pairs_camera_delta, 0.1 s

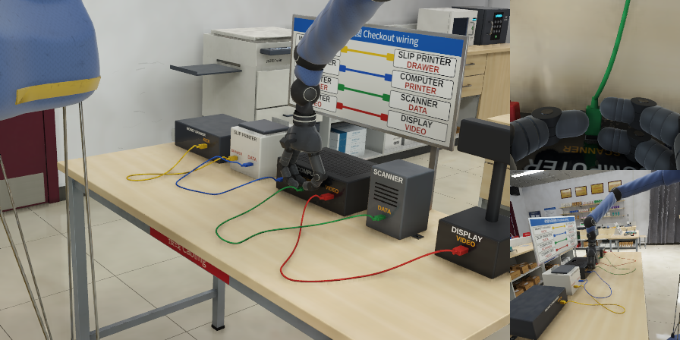R 127 47 1751, -1 94 34, -66 -26 70, 9, tips 0 -17 159, 15 14 161, -15 14 160. Base. Camera 1426, 4 -95 -31

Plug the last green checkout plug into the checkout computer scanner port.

position x=+0 y=+0 z=+1 rotation rx=+0.0 ry=+0.1 rz=+0.1 grip=+5 thumb thumb_x=+0 thumb_y=-3 thumb_z=+0 index index_x=+0 index_y=+3 index_z=+0 middle middle_x=+0 middle_y=+3 middle_z=+0 | base forward=+0 left=+0 turn_left=+0.0
